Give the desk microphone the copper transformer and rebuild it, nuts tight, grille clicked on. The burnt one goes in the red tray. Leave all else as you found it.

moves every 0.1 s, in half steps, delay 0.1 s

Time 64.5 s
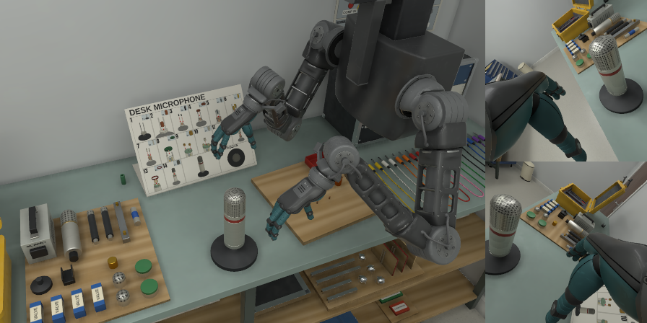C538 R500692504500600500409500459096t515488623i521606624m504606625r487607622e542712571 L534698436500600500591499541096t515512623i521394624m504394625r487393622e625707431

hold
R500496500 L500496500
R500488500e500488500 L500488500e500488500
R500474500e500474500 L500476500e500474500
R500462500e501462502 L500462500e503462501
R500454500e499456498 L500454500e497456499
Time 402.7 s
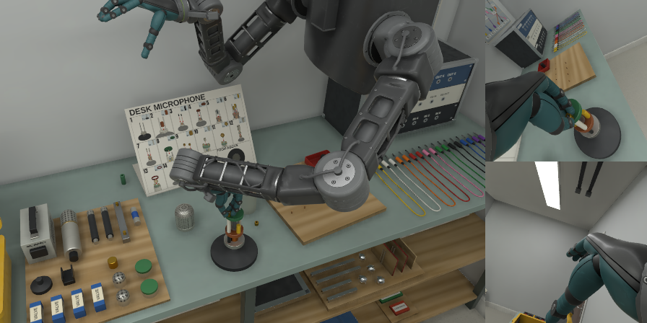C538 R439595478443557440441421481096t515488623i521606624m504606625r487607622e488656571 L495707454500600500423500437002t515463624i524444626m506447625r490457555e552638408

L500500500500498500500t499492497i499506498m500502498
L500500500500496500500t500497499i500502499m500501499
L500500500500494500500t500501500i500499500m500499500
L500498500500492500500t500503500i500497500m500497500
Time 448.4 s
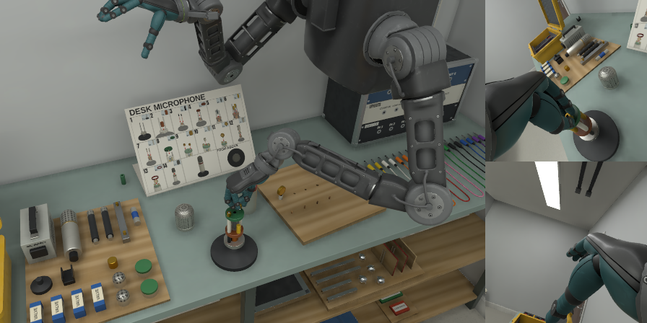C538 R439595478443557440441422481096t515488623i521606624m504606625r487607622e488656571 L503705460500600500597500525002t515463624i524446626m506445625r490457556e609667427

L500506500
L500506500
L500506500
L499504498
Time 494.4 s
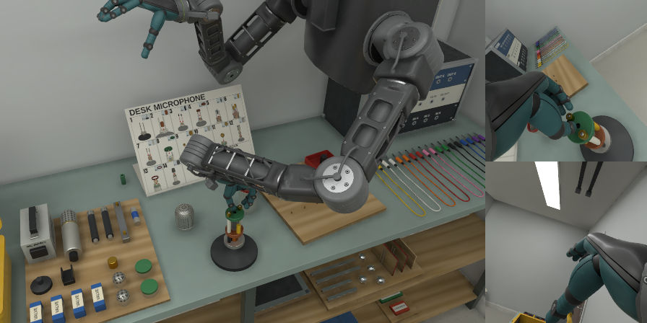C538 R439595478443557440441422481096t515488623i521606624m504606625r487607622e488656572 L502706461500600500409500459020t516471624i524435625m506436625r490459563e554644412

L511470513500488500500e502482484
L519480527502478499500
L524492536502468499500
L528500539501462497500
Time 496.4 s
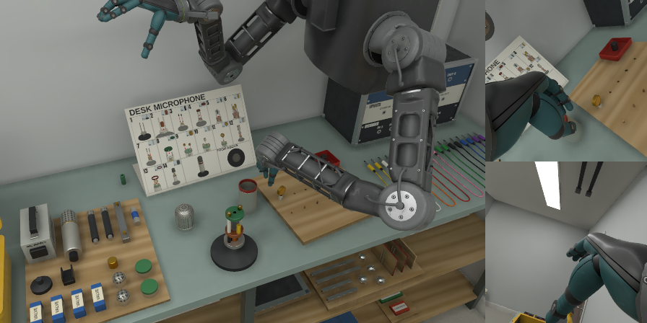C538 R439595478443557440441422481096t515488623i521606624m504606625r487607622e488656571 L525712495499600503511503401019t515470624i524436625m506436625r490459566e588654407

L524522534502458499500
L522522534501458502500
L524524534501458502500
L524526534501460502500
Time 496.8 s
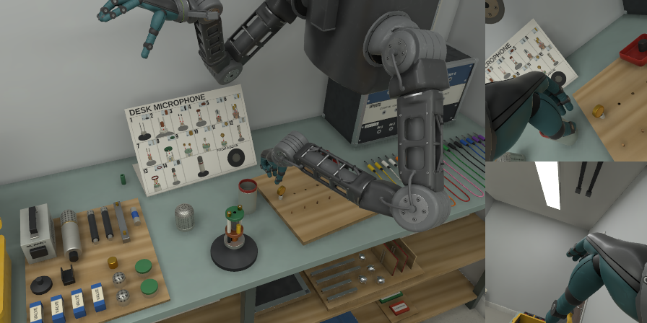C538 R439595478443557440441422481096t515488623i521606624m504606625r487607622e488656572 L530716502498600503540504408019t515470624i524436625m506436625r490459566e598658412

L521526533501460502500
L518530530501460502500
L516536526501464502500
L512538519501474502500
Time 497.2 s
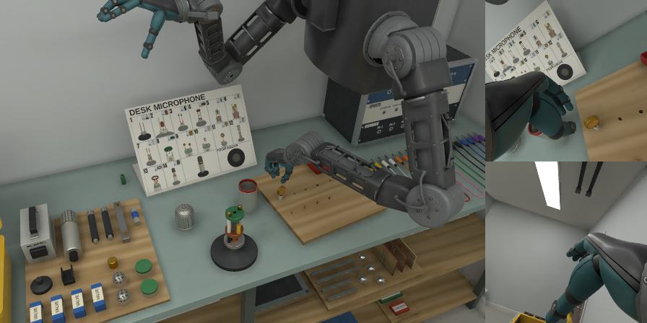C538 R439595478443557440441422481096t515488623i521606624m504606625r487607622e488656571 L534722509497600504563505423019t515470624i524436625m506436625r490459566e610663421

L506534510
L501526502
hold
L500502500500500500500
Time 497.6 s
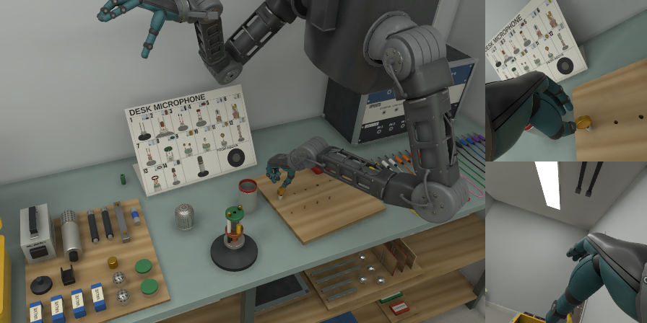C538 R438595478443557440441422481096t515488623i521606624m504606625r487607622e488656571 L536729510496600503569505428019t515470624i524436625m506436625r490459566e616665427

hold
hold
L506510504
L509522507499502498500
L510536509
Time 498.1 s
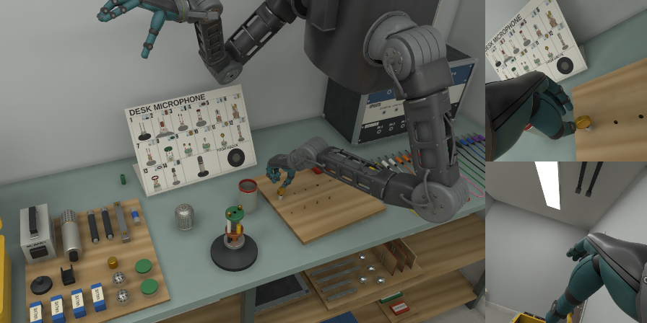C538 R438595478443557440441422481096t515488623i521606624m504606625r487607622e488656571 L536729511496600503569505428019t515470624i524436625m506436625r490459566e616665428

L505544507500502500500
L503542503
L503530501500502500500
L500514500
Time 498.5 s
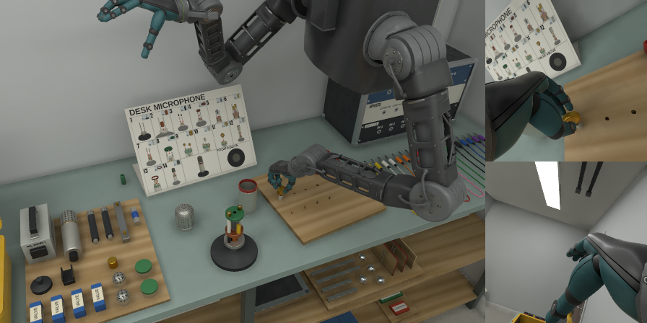C538 R439595478443557440441422481096t515488623i521606624m504606625r487607622e488656571 L538738512497600503568505427019t515470624i524436625m506436625r490459566e615666430

hold
L500500500
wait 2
Lt500496500i500504500m500505500
hold
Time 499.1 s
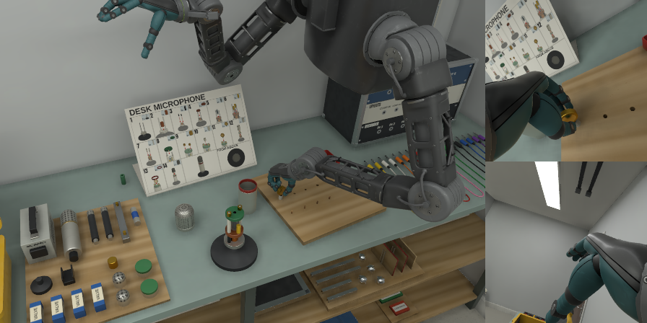C538 R439595478443557440441422481096t515488623i521606624m504606625r487607622e488656571 L538739512497600503568505427018t516470624i524437625m506437625r490459566e615667430

Lt499496500i500504500m500505500
Lt499496500i500505500m500505500
Lt500496500m500505500
Lt500496500i500505500m500505500
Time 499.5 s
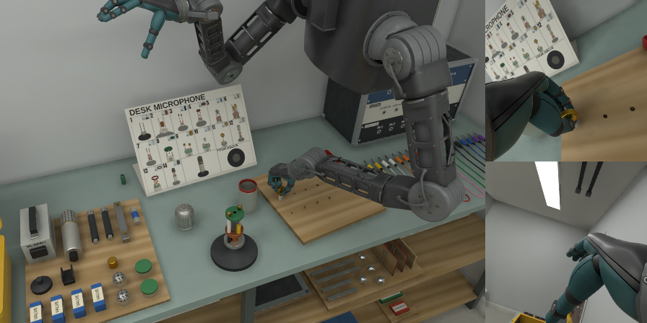C538 R439595478443557440441422481096t515488623i521606624m504606625r487607622e488656571 L538739512497600503568505427009t515466624i524442625m507442625r490459566e615667430

Lt500499500i499501500m500501500
Lt501493498i499502499m499503498r500500499
Lt501487496i499504498m499505497r500500497
Lt502485494i499506497m499507496
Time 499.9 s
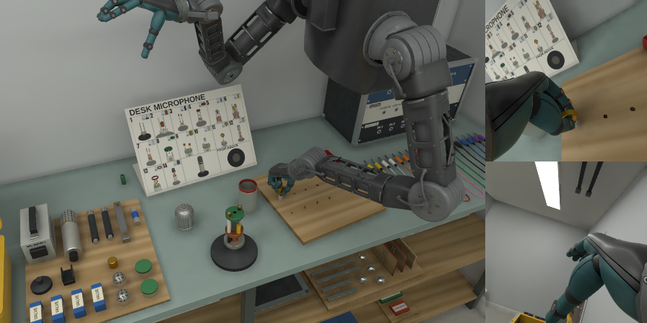C538 R439595478443557440441422481096t515488623i521606624m504606625r487607622e488656571 L538739512497600503568505427006t515465624i524443625m506444625r490459565e615667430

Lt501486495r500500497
Lt501486495i498508497r500500497
Lm500507497
Lr500500497
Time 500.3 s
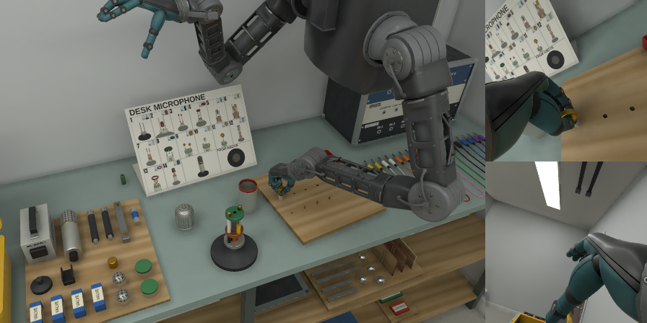C538 R439595478443557440441422481096t515488623i521606624m504606625r487607622e488656571 L538739512497600503568505427005t515464624i524443625m506444625r490459562e615667430

hold
Li499507498r500499497
L500494500
L499478498
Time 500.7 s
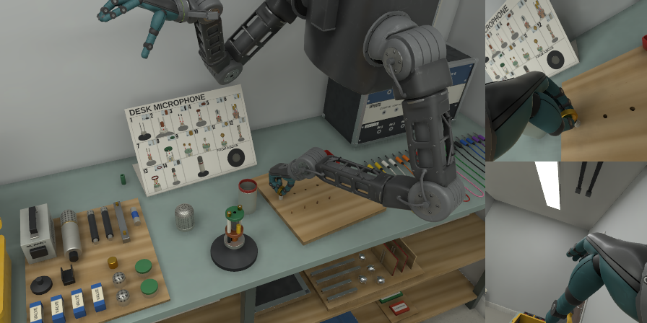C538 R439595478443557440441422481096t515488623i521606624m504606625r487607622e488656571 L538739512497600503568505427005t515464624i523443625m506444625r490459558e615667430

L495458491r500499498
L484438476
L471426458500502500500
L461420442
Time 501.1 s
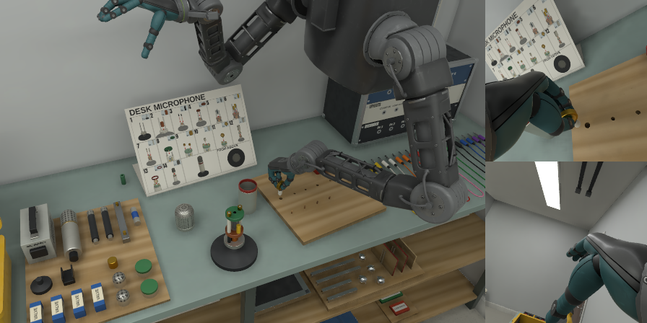C538 R439595478443557440441422481096t515488623i521606624m504606625r487607622e488656571 L536729509497600503568505427005t515464624i524443625m506444625r490458556e615665427

L453418433500502500500
L451420429500502500500
L450424427
L450426427499502498500
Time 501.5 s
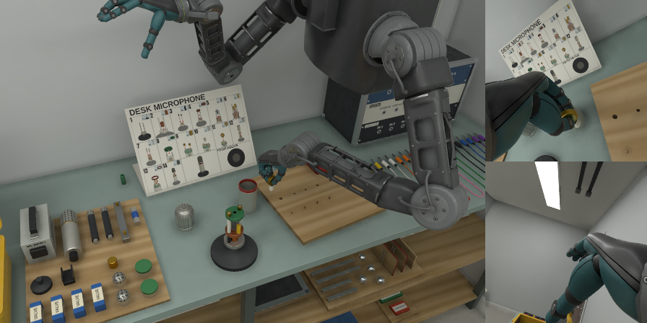C538 R439595478443557440441421481096t515488623i521606624m504606625r487607622e488656571 L526713495497600503567505426005t515464624i524443625m506444625r490458556e609659415

L448428426500504500500
L445432423
L444436421500502500500
L443438419499502498500
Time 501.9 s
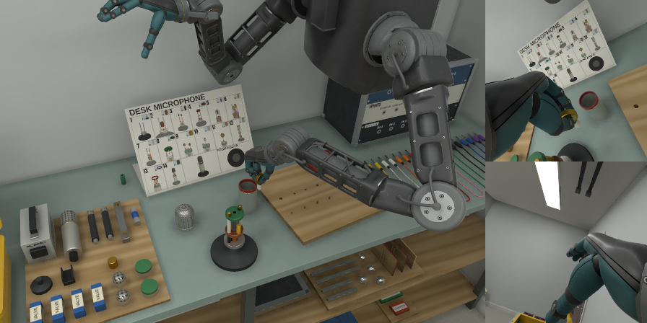C538 R439595478443557440441421481096t515488623i521606624m504606625r487607622e488656571 L515699480496600504566505425005t515464624i524443625m506444625r490458556e603651404

L441444418
L442458417500502500500
L448478426
L461506444500502500500
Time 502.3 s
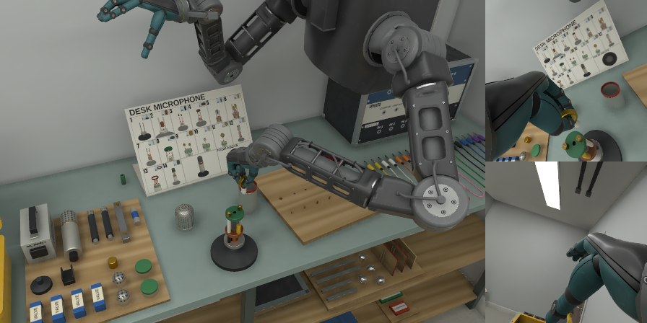C538 R439595478443557440441421481096t515488623i521606624m504606625r487607622e488656571 L503688463497600504565505424005t515464624i524443625m506444625r490458556e597643397

L477528468
L489534487
L497528497
L500514500
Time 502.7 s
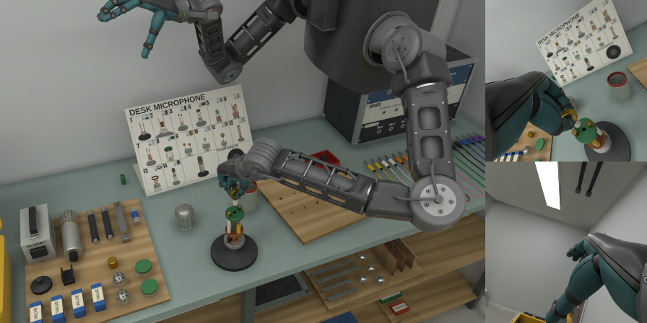C538 R439595478443557440441422481096t515488623i521606624m504606625r487607622e488656571 L499693457497600504564505424005t515464624i524443625m506444625r490458556e595643397

hold
hold
L500500500
L500504500
L497508499t500486496r500499500
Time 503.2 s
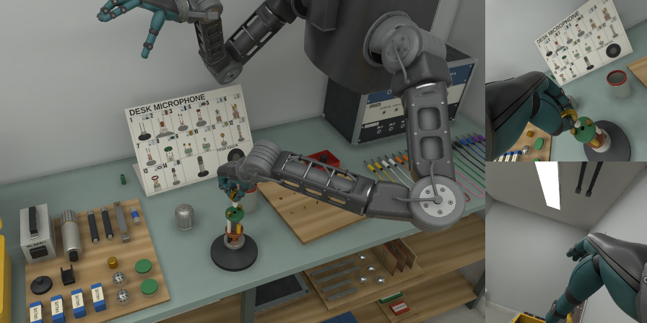C538 R439595478443557440441422481096t515488623i521606624m504606625r487607622e488656571 L499694457497600504564505424005t515464624i524443625m506444625r490458556e595643397

L497510499
L497510499
L500512500
L500512500
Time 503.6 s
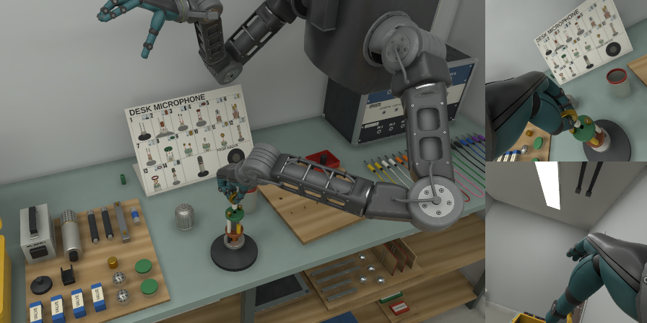C538 R439595478443557440441422481096t515488623i521606624m504606625r487607622e488656571 L499697457497600504564505424005t514464624i524444625m506444625r490457556e595644398

L500512500
L500510500
L500508500
L500506500
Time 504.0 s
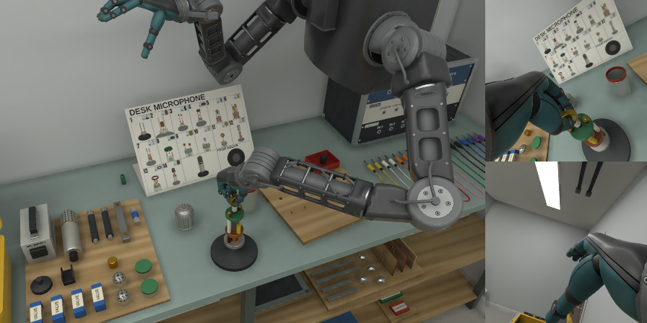C538 R439595478443557440441422481096t515488623i521606624m504606625r487607622e488656571 L499699457497600504564505424005t514464624i524444625m506444625r490457556e595644398

L500506500
L500506500
L500504500
L500504500
